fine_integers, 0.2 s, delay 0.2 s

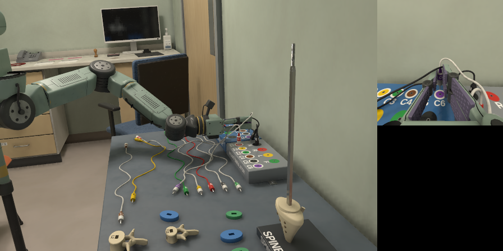R 964 40 857, 100 4 -4, 4 -100 1, 11. Base. Camera 608 -1082 1221, 13 94 -30, 99 -16 -6
96363,3950,85710,-22469,-531,-21675,1085,0,0,0

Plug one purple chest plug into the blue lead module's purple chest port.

96292,4099,88398,-23837,446,-23167,0,-1,3,0
